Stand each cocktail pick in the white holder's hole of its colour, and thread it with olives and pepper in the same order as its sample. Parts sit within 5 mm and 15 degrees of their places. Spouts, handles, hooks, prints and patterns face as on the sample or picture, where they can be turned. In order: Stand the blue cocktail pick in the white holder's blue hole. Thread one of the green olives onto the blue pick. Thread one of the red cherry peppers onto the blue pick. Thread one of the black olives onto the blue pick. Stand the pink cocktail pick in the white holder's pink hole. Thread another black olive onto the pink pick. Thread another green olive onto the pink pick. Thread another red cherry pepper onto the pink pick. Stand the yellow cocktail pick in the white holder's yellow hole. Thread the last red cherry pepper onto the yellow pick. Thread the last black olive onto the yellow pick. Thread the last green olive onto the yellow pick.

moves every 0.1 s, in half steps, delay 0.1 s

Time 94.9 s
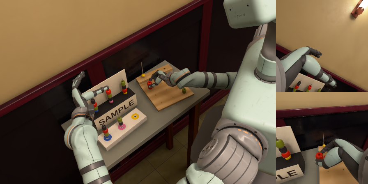C547 R481713455425566495493500600008t513525604i513554605m505537554e585706445 L443642394554504584582519447081t513510603i518411604m503411605e471676287

R443468425498478500500e440498490
R443470425498478500500e438496488
R443470425500478500500e435494487
R443474423500480500500e433490487
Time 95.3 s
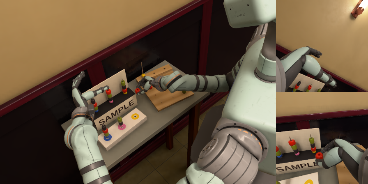C547 R468706438427566483477500597009t513525604i513554605m505538553e571705441 L443642394554504584582519447081t513510603i518411604m503411605e471676287

R443476423499482502500e430480500
R446482429500484502500e434476497
R452490435500488500500e442482483
R464494451e456486480
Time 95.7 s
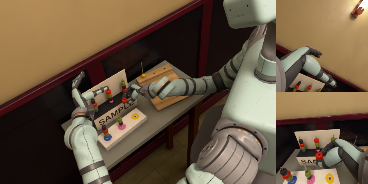C547 R455702422429566474465499594009t513525604i513554605m505538553e556701439 L442642394554504584582519447081t513510603i518411604m503411605e471676287

R478496468498496500500
R492496485
hold
R502496501
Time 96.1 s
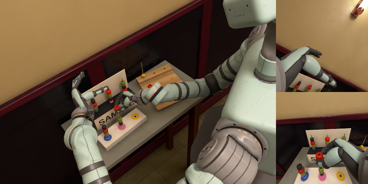C547 R450702415430566472462500593009t513525604i513554605m505538553e553700437 L442642394554504584582519447081t513510603i518411604m503411605e471676287

hold
R502498501
R504506501
R504512499
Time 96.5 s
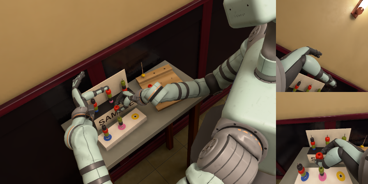C547 R450702415430565471462500593009t513525604i513554605m505538553e553700437 L443642394554504584582519447081t513510603i518411604m503411605e471676287

R502514501
R502518501
R504524501
R504528501
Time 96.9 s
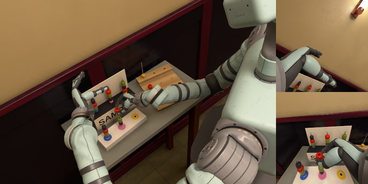C547 R450707415430565471462500593009t513525604i513554605m505538553e554701437 L443642394554504584582519447081t513510603i518411604m503411605e471676287

R502532501
R502536501e504500507
R502530501e502500508
R502520501e501500504
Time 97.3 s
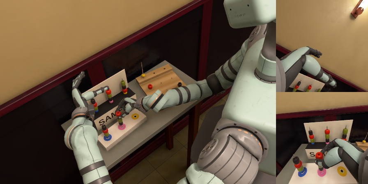C547 R450714415430565472462500593009t514525604i513554605m505538553e556701438 L443642394554504584582519447081t513510603i518411604m503411605e471676287

hold
hold
hold
Rt500506499i501493498
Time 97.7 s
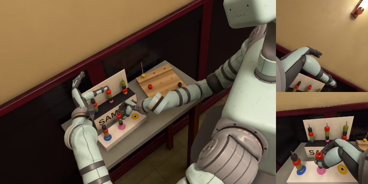C547 R450716415430565471462500593009t514525604i513554605m505538553e556701438 L443642394554504584582519447081t513510603i518411604m503411605e471676287

R502496500t501500500i500499500
Rt500499500i500501500
Rt500499500i500502500
R502496501t500498500i500502500
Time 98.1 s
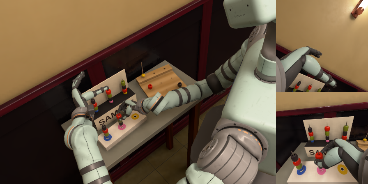C547 R450716415430565471462500593012t514523604i513556605m505538553e556701438 L442642394554504584582519447081t513510603i518411604m503411605e471676287

Rt500498500i500502500
Rt499493500i500506500m500499503
Ri500506500m500498506
Rm500498506
R507496502m500500506
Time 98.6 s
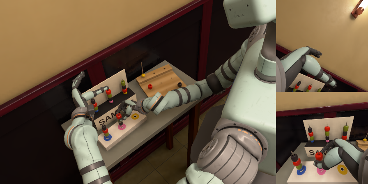C547 R450716415430565471462500593020t513517604i513562605m505536557e556701438 L443642394554504584582519447081t513510603i518411604m503411605e471676287

R518494508
R533492519500502500500m500501503
R548488538500506502500
R559488558500512502500m500500501e554510526
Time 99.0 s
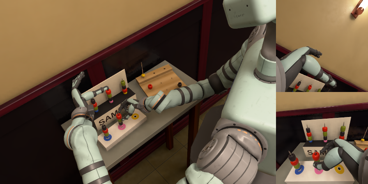C547 R455715418430566472464500593022t513516604i513563605m505537562e562703440 L442642394554504584582519447081t513510603i518411604m503411605e471676287

R561494574500516500500e556506530
R557498585500520500500e556504526
R550502591500524500500e550502519
R543506593500526500500e541502515
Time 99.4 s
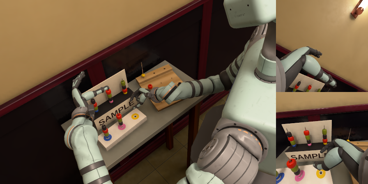C547 R468714435426565482476500597022t513515604i513563605m505537562e575704446 L443642394554504584582519447081t513510603i518411604m503411605e471676287

R539510594500528500500e534500512
R536512592502530501500e529498511
R532510593502528501500e523496511
R531512595500526500500e519496512
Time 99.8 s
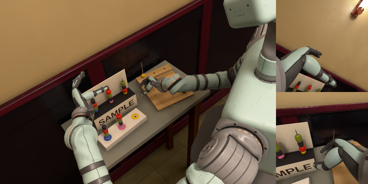C547 R475716457424565498497500600022t513515604i513563605m505537562e582703449 L443642394554504584582519447081t513510603i518411604m503411605e471676287

R531514595500526500500e514494517
R529514594500524500500e511492520
R523516589500520500500e509490520
R519516580500514500500e505488521
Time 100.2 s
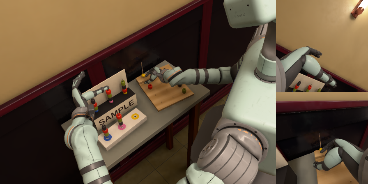C547 R481720478425565511515500599022t513515604i513563605m505537562e585702454 L443642394554504584582519447081t513510603i518411604m503411605e471676287

R510514557502508500500e500488518
R502510534502504500500e495492514
R499504515e496496507
hold
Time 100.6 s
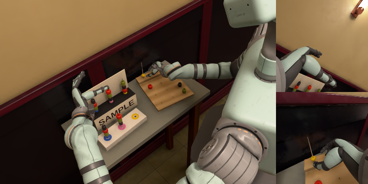C547 R483724490425565516520500598022t513515604i513563605m505537562e585700457 L443642395554504584582519447081t513510603i518411604m503411605e471676287

hold
hold
hold
R494506501
R483514506e479504491
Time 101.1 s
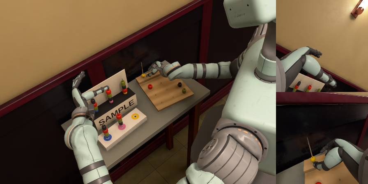C547 R483724490425565516520500598022t513515604i513563605m505537562e584700457 L443642394554504584582519447081t513510603i518411604m503411605e471676287

R478518509e473508482
R475520508
R479516505
R486510503
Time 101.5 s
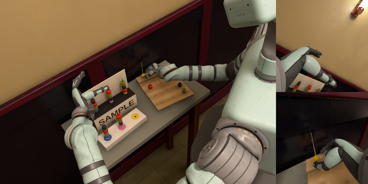C547 R477729492426565516520500598022t513515604i513563605m505537562e578701454 L443642394554504584582519447081t513510603i518411604m503411605e471676287

R494504501
hold
hold
hold
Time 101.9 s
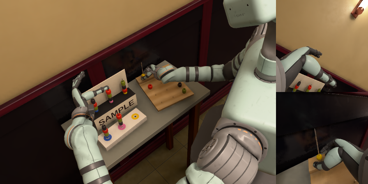C547 R476730492425565516520500598022t513515604i513563605m505537562e577700454 L443642394554504584582519447081t513510603i518411604m503411605e471676287

Rt500504500i500495500
hold
hold
Rt500503500i500495500
Rt500503500
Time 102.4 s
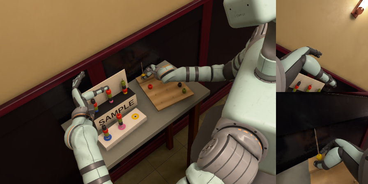C547 R476730492426565516520500598016t513519604i513559605m505537562e577700454 L443642394554504584582519447081t513510603i518411604m503411605e471676287

Ri500495500
Rt500503500i500495500
Rt499503500i500495500
Rt499503500i500495500
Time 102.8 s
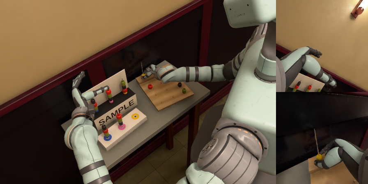C547 R476730492426565516520500598011t513522604i513553605m505537562e577700454 L443642394554504584582519447081t513510603i518411604m503411605e471676287

Rt499503500
Rt500499500i500498499
Rt501505499i501493498m500500499
Rt501511497i502488496m500500497
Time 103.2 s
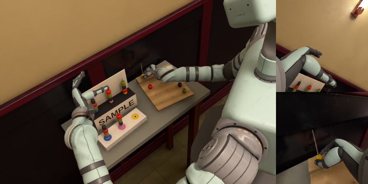C547 R476730492426565516520500598009t512523604i513551606m505537562e577700454 L443642394554504584582519447081t513510603i518411604m503411605e471676287

Rt502515496i503486495
R502490500m500500497
R502478500t501515496i502486495m500500497
R501464496
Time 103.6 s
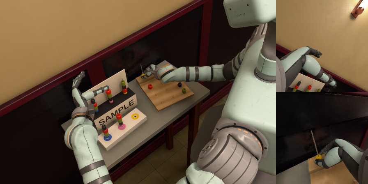C547 R476729492426565516520500598007t513524604i515550605m505537559e577700454 L443642394554504584582519447081t513510603i518411604m503411605e471676287

R501452487500498502500m500500497
R504452464500494502500t502514496e505504497
R505458433500488500500e509508487
R503468411500484500500m500500498e511514477
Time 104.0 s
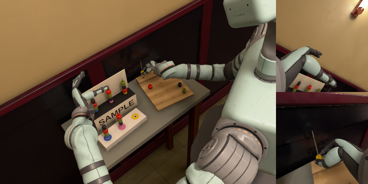C547 R476720487425565513517500599006t513524604i513550605m505537556e579702453 L443642394554504584582519447081t513510603i518411604m503411605e471676287

R505480400500480500500e514514474
R504488398500478500500e515512476
R503490401500476500500m500501498e512510481
R499492400500474500500e506508482
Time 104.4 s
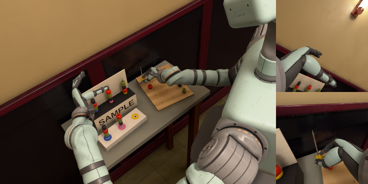C547 R477716464424565502502499600007t513524604i513550605m506537554e582704447 L443642394554504584582519447081t513510603i518411604m503411605e471676287

R495492400498474500500e499508480
R485488403499476502500e485506479
R473484404500478502500e468504479
R464492416500480500500e458502481
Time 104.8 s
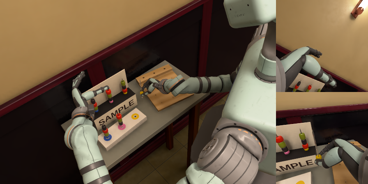C547 R474714442424564488483500599007t513524604i513550605m506538553e579706442 L443642394554504584582519447081t513510603i518411604m503411605e471676287

R455510433500484498500e456498486
R463522455498488500500
R483528481
R500524498
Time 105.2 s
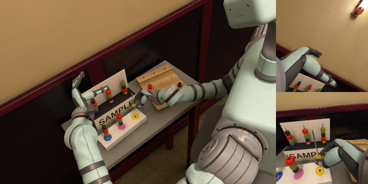C547 R465717429426565480473500596007t513524604i513550605m506538553e572706440 L442642394554504584582519447081t513510603i518411604m503411605e471676287

R505510503500498500500
hold
hold
R502496500
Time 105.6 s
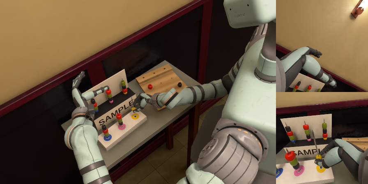C547 R465720429427565479472500596007t513524604i513550605m506538553e573706440 L443642394554504584582519447081t513510603i518411604m503411605e471676287

R502504500
R504516501
R504522501
R504520501
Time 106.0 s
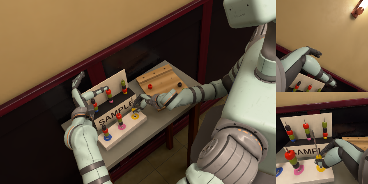C547 R465723429427565479472500596007t513524604i513550605m506538553e574706440 L442642394554504584582519447081t513510603i518411604m503411605e471676287

R504514501
R502510501e498498507
R502508500
R502506500
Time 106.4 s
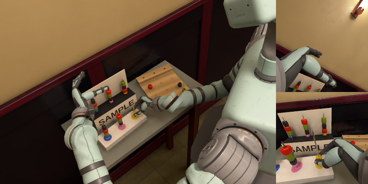C547 R465726429427565479472500596007t513524604i513550605m506538553e574706441 L443642394554504584582519447081t513510603i518411604m503411605e471676287

R502502501
hold
R502500500
hold
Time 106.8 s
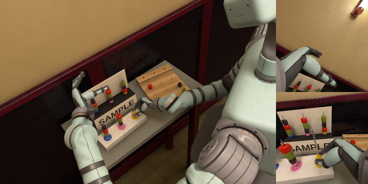C547 R465727429427565479472500596007t513524604i513550605m506538553e574706441 L443642394554504584582519447081t513510603i518411604m503411605e471676287

hold
R502506501
R502514501
R502516501
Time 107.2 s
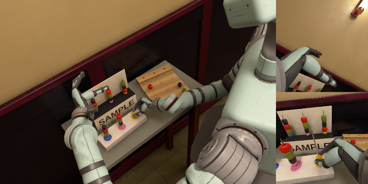C547 R465729429427565479472500596007t513524604i513550605m506538553e574706440 L443642394554504584582519447081t513510603i518411604m503411605e471676287

R502514501
hold
hold
Rt501511497i502489497
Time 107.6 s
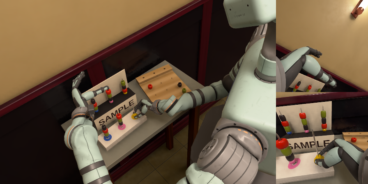C547 R465731429427565479472500596007t513524604i513550605m506538553e574706440 L443642394554504584582519447081t513510603i518411604m503411605e471676287

Rt500504499i500496499
Rt500499500i500501500
Rt500498500
Rt500498500i500502500
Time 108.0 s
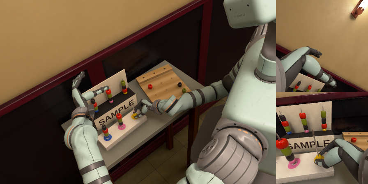C547 R465731429427565479472500596009t513523604i513551606m506538553e574706440 L443642394554504584582519447081t513510603i518411604m503411605e471676287

Rt500498500
Rt500495500i500507500m500500501
Rt500491500i500512499m500501503
Rt500494500i500510499m500499504
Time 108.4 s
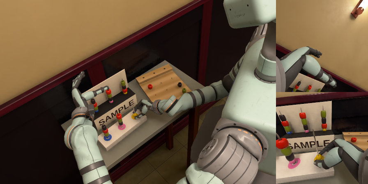C547 R465731429427565479472500596017t513518604i513558606m506538554e574706440 L443642394554504584582519447081t513510603i518411604m503411605e471676287

Rm500500505
Ri500502500m500500505
Rm500500504
Rm500499504
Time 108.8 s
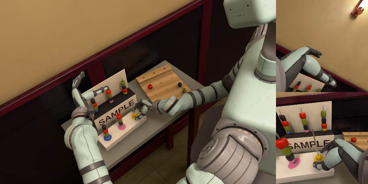C547 R465731429427565479472500596023t513515604i513564605m506538560e574706440 L443642394554504584582519447081t513510603i518411604m503411605e471676287

hold
hold
hold
hold
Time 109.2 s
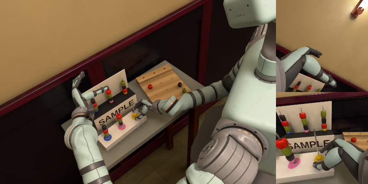C547 R465731429427565479472500596023t513515604i513564605m506537562e574706440 L443642394554504584582519447081t513510603i518411604m503411605e471676287

hold
R514492505
R526484512500502500500
R539480528500506500500e533498517
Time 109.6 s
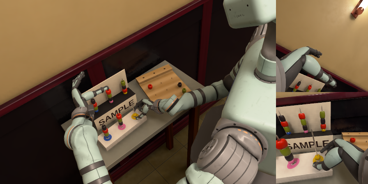C547 R468730430427565479473500596023t513515604i513564605m506537562e577706441 L442642394554504584582519447081t513510603i518411604m503411605e471676287

R550480546500510500500e544498522
R554484561500516500500e549498515
R554488571500522500500e545500508
R549492577500526500500e540500503
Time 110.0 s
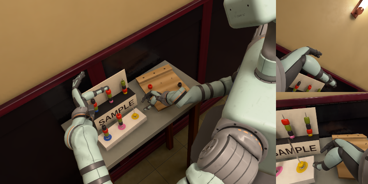C547 R479727443425565488484500599023t513515604i513564605m506537562e587706445 L443642394554504584582519447081t513510603i518411604m503411605e471676287

R543496578500528500500e531500499
R542498580502528500500e525498500
R540500581502528500500e521496503
R535502576501522498500e516494508
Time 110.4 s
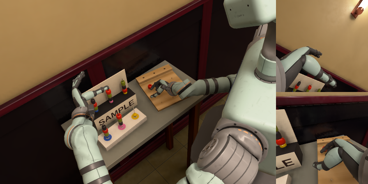C547 R488727462424565504505500600023t513515604i513564605m506537562e594705445 L443642394554504584582519447081t513510603i518411604m503411605e471676287

R526504568500516500500e511492514
R514508550500510500500
R503510530
R499504513
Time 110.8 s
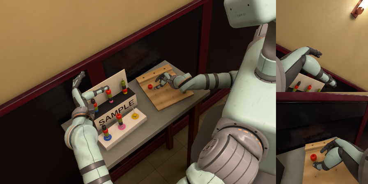C547 R491729473425566509513500599023t513515604i513564605m506537562e595704448 L443642394554504584582519447081t513510603i518411604m503411605e471676287

hold
hold
hold
hold
R493506504
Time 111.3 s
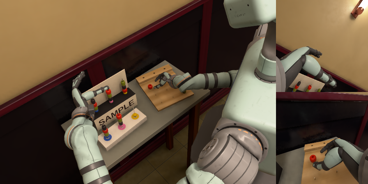C547 R491729474425566510513500599023t513515604i513564605m506537562e595704448 L443642394554504584582519447081t513510603i518411604m503411605e471676287

R483514506e482506492
R477520508e475510483
R475522508
R479516505
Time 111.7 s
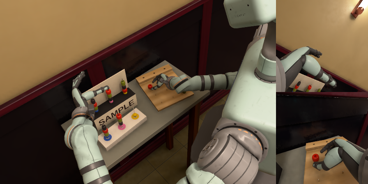C547 R486734475425566510513500599023t513515604i513564605m506537562e590705446 L443642394554504584582519447081t513510603i518411604m503411605e471676287

R486510501
R496504501
R500498500
R502498500
hold
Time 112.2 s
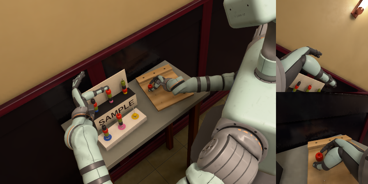C547 R484736476425566510513500599023t513515604i513564605m506537562e588705446 L443642394554504584582519447081t513510603i518411604m503411605e471676287

Rt500503500i500498500
Rt500505500i500496500
Ri500496500
Rt500504500i500496500
Rt499504500i499496500
Rt499504500
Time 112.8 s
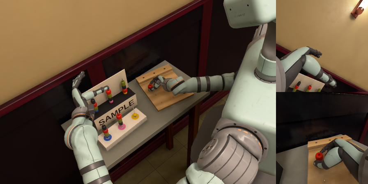C547 R484736476425566510513500599015t513520604i513558605m506537562e588705446 L443642394554504584582519447081t513510603i518411604m503411605e471676287

Rt500504500i500496500
Rt500504500i500496500
Rt500499500i500499500
Rt500505499i501495499
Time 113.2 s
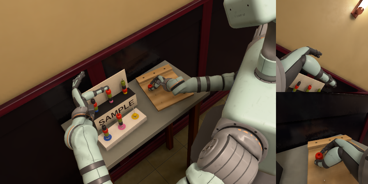C547 R484736476425566510513500599011t513523605i512556605m506537562e588705446 L443642394554504584582519447081t513510603i518411604m503411605e471676287

Rt501511497i502490497m500500497
Rt501515496i502486496
R502494500t501514496
R502484500t501514496i502486496m500500497
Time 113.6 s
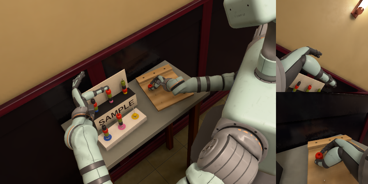C547 R484735476425566510513500599009t513524604i513554605m506537559e588705446 L443642394554504584582519447081t513510603i518411604m503411605e471676287

R501472498
R498454490500498500500m500500497
R493438479500494500500m500500497e494500501
R486432460500490502500e488500501
